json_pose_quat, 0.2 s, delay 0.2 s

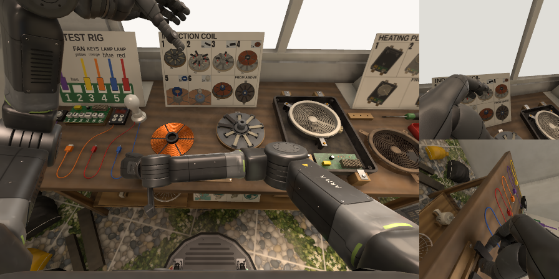R 361 228 30, 52 -1 -86, 2 100 0, 3, tips 15 34 124, 16 59 125, 6 44 70, -10 40 62, -21 39 56. L 492 61 421, 9 -73 -68, -99 1 -14, 96, tips 15 12 123, 21 -106 124, 4 -106 125, -13 -107 122, -28 -104 102. Base. Head 0 52. Camera 83 2 585, 59 0 -81, 0 -100 0
{"right": {"position": [0.361, 0.228, 0.030], "rotation": [0.267, 0.009, 0.964, -0.002], "gripper": 0.003, "thumb": [0.015, 0.034, 0.124], "index": [0.016, 0.059, 0.125], "middle": [0.006, 0.044, 0.070], "ring": [-0.010, 0.040, 0.062], "little": [-0.021, 0.039, 0.056]}, "left": {"position": [0.492, 0.061, 0.421], "rotation": [0.236, 0.625, -0.669, 0.326], "gripper": 0.096, "thumb": [0.015, 0.012, 0.123], "index": [0.021, -0.106, 0.124], "middle": [0.004, -0.106, 0.125], "ring": [-0.013, -0.107, 0.122], "little": [-0.028, -0.104, 0.102]}, "base": [0.000, 0.000, 0.000], "head": [0.000, 0.907]}

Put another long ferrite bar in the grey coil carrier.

{"right": {"position": [0.381, 0.195, 0.083], "rotation": [0.266, 0.058, 0.962, -0.016], "gripper": 0.000, "thumb": [0.016, 0.044, 0.121], "index": [0.018, 0.049, 0.121], "middle": [0.007, 0.044, 0.065], "ring": [-0.010, 0.040, 0.059], "little": [-0.021, 0.040, 0.053]}, "left": {"position": [0.492, 0.061, 0.422], "rotation": [0.235, 0.625, -0.670, 0.326]}}
